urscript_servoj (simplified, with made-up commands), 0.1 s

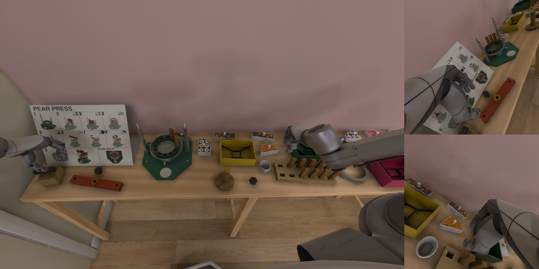R joints 53 92 -109 117 -4 -42 126, 498 -501 987, 7 -2 -100, 92 -38 7, 18, tips 15 27 134, 16 75 136, 6 47 80, -11 44 71. L joints 54 84 -73 107 94 -31 -13, 606 400 1057, 0 0 -100, -72 70 0, 48, tips 13 -18 134, 24 -83 136, 6 -83 135, -11 -84 131. Torso joints 901. Base. Head -15 48. Camera 131 -21 1598, 64 -17 -75, -26 -97 0
right: servoj([0.9325, 1.6131, -1.9034, 2.0490, -0.0727, -0.7408, 2.1949])
right: rq_move(211)
right: set_thumb([0.015, 0.027, 0.134])
right: set_index([0.016, 0.075, 0.136])
right: set_middle([0.006, 0.047, 0.080])
right: set_ring([-0.011, 0.044, 0.071])
left: servoj([0.9346, 1.4581, -1.2784, 1.8742, 1.6418, -0.5386, -0.2343])
left: rq_move(136)
left: set_thumb([0.013, -0.018, 0.134])
left: set_index([0.024, -0.083, 0.136])
left: set_middle([0.006, -0.083, 0.135])
left: set_ring([-0.011, -0.084, 0.131])
set_torso([0.901])
set_base([0.000, 0.000, 0.0000])
set_head([-0.2628, 0.8389])

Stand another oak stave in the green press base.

right: servoj([0.8166, 1.6660, -1.8752, 1.9897, -0.2451, -0.6406, 2.3035])
right: rq_move(213)
right: set_thumb([0.014, 0.027, 0.134])
left: servoj([0.9351, 1.4569, -1.2785, 1.8726, 1.6419, -0.5396, -0.2348])
set_base([0.000, 0.000, 0.0003])
set_head([-0.2602, 0.8382])
